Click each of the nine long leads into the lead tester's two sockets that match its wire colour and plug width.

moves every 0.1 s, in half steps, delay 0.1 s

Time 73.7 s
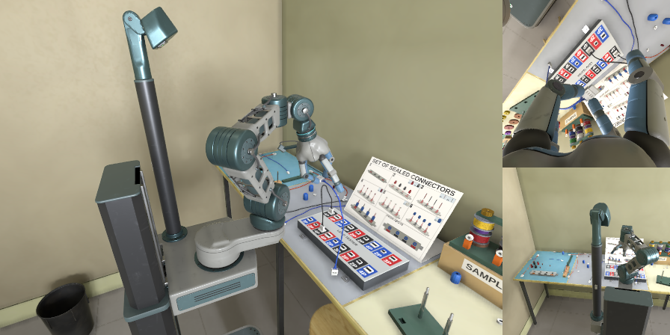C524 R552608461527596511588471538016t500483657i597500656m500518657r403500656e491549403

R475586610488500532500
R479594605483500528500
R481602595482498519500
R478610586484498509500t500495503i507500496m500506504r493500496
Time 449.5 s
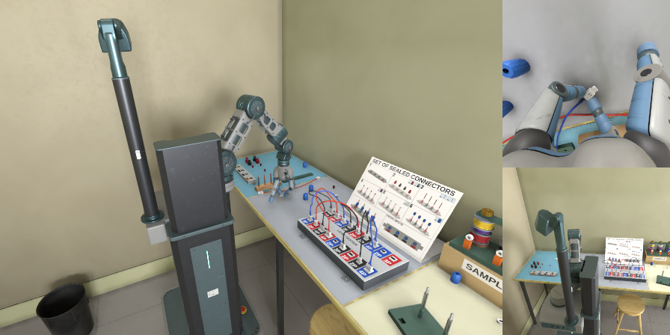C524 R533678564498600498422500563009t500486657i612500648m500514657r389500648e496558538

Ri501500499
Rr499500499
hold
hold
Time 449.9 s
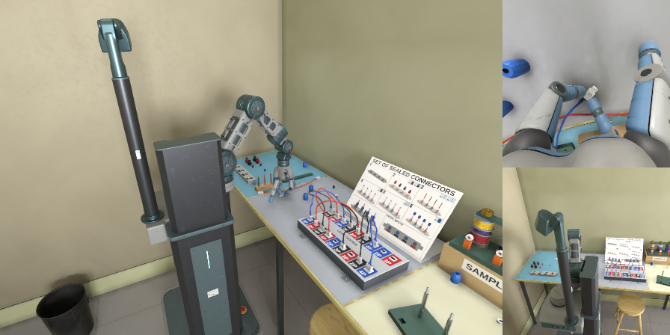C524 R533678564498600498422500563009t500486657i613500647m500514657r387500647e496558538

R500494500
R500486500r500500501
R500478500i499500501r501500501
R499472502503500499500
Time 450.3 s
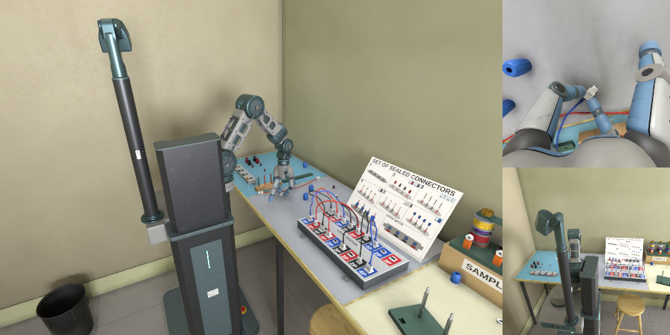C524 R533676563498600498422500563009t500486657i613500647m500514657r387500647e494557537

R501480503
hold
hold
hold
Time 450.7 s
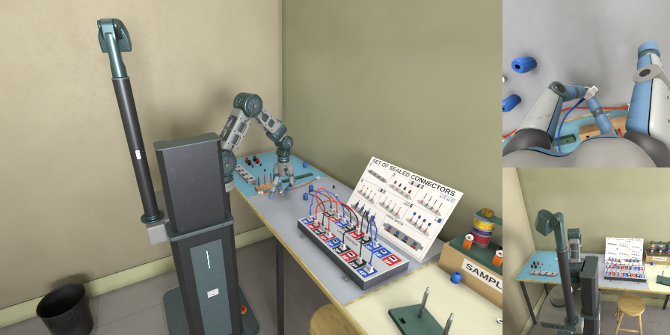C524 R533673564499600499422500563009t500486657i612500648m500514657r388500648e493556536

hold
R502486501t500506497m500491496
R505468504501498498500t500510495i497500502m500485492r503500502
R508448507t500512493i495500503m500483490r507500504
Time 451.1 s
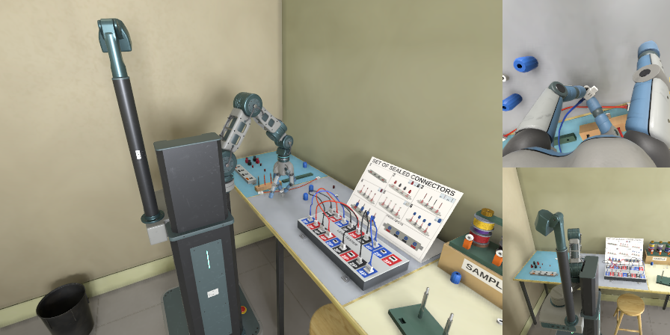C524 R533670564499600499422500562008t500487657i612500648m500513657r389500648e492554535

R512434509501496498500i494500504r507500504
R516416515500494500500t500511494i493500504r507500504
R518402520500492500500i494500504r506500504
R522390532502490501500i495500503r506500503
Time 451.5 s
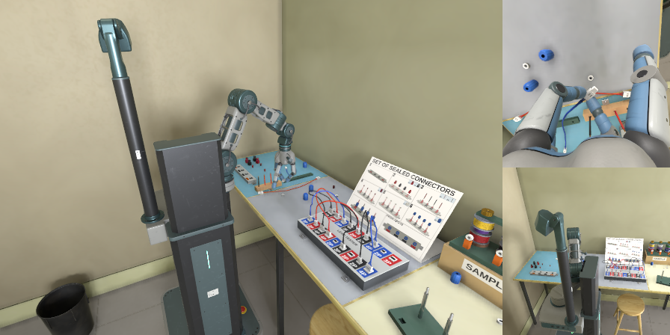C524 R536653567500600499419500559007t500487656i604500653m500513657r397500653e486550532

R525384542502488501500i496500502r505500503e487494499
R525382552500486500500i499500500r504500502e497500514
R524384561500486500500i499500500
R521390568502486494500i498500501
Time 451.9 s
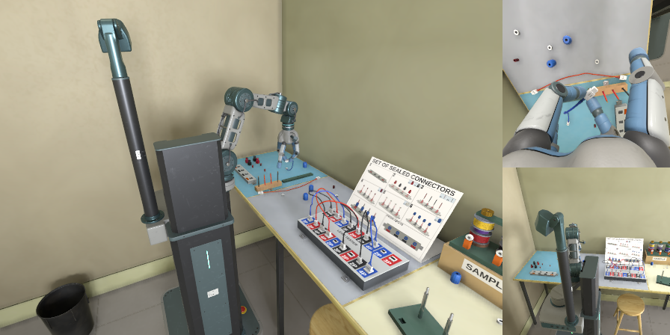C524 R541628577500600500414500551007t500487656i601500654m500513657r402500656e484549535

R517396575504486489500i496500502
R509400583510486480500
R507404588516488476500
R503404589519490473500
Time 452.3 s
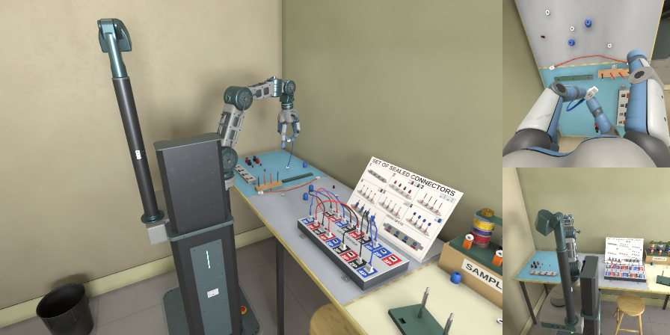C524 R544607594512599508410508543007t500487656i598500656m500513657r402500656e482549543

R502402584520492471500
R502396574521500474500
R504392551522508476500
R520404493522522481500
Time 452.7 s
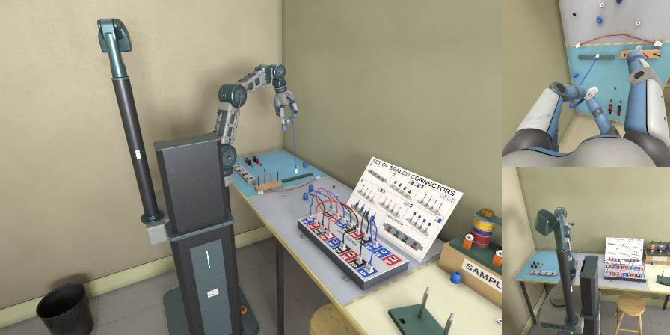C524 R546584609530593522412518544007t500487656i597500656m500513657r402500656e475547550

R537424437520534486500
R547448398515538493500
R546470385510536497500
R542484379504534500500e502494449
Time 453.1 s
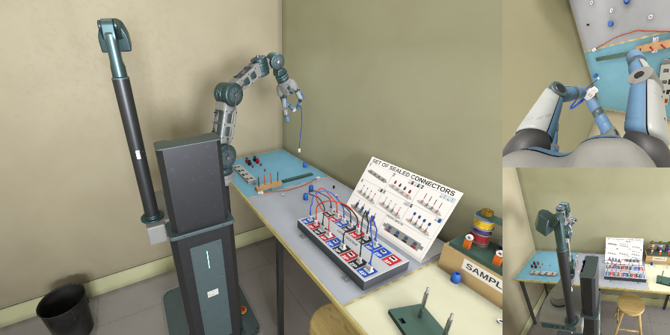C524 R554572592542588523428517567007t500487656i597500656m500513657r402500656e472544542

R537490375504534501500e503496452
R531496375504532501500e498496448
R527502373502530501500e495498447
R523510372500528504500e498498450
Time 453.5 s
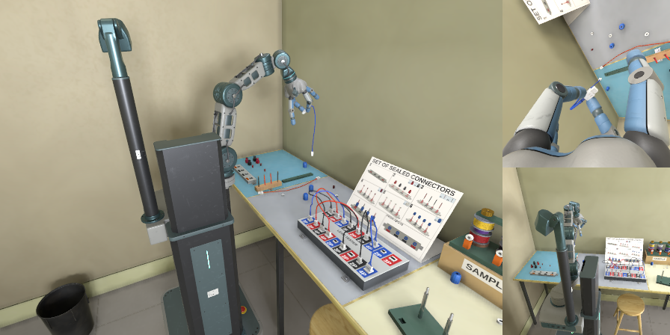C524 R561571565546587515445514582007t500487656i597500656m500513657r402500656e472544530

R518516380499526508500e501498458
R509512426498516506500e502498477
R502504473
hold
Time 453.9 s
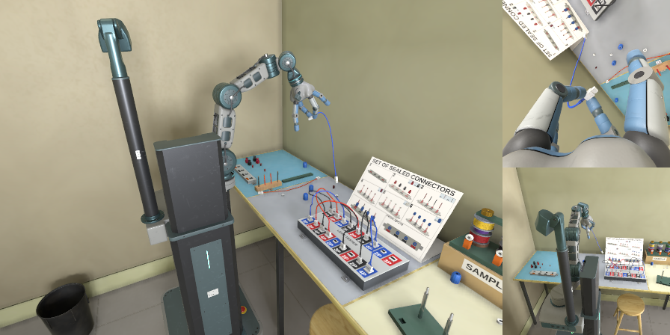C524 R563573548545589510455513588007t500487656i597500656m500513657r402500656e473543524

hold
hold
hold
hold
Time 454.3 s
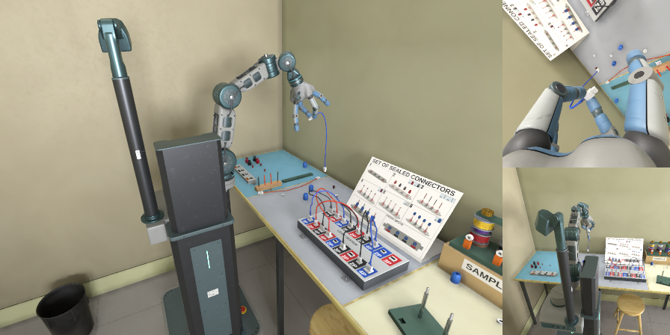C524 R563573548545589509455513588007t500487656i597500656m500513657r402500656e473543524

Rt500510495m500482490
hold
hold
Re492498505
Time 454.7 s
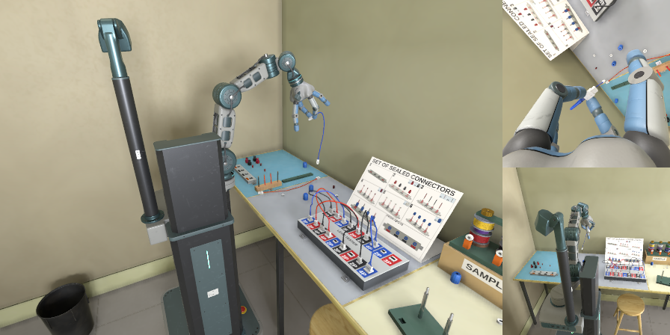C524 R563573548545589509455513588007t500487657i597500656m500513656r402500656e473543524

Re486498510
Re484498513
R500500500e488498515
Re490498515
